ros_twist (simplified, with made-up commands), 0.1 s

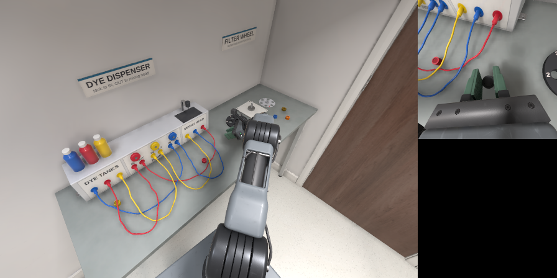R 525 -409 75, 63 44 -64, 57 -82 1, 24. Base. Camera 6 116 747, 57 -43 -70, -60 -80 0

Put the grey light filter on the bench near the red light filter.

twist: {linear: {x: -0.026, y: 0.246, z: 0.036}, angular: {x: 0.00, y: 0.00, z: 0.00}}
gripper: {position: 0.020}
cmd_vel: {linear: {x: 0.000, y: 0.000}, angular: {z: 0.00}}
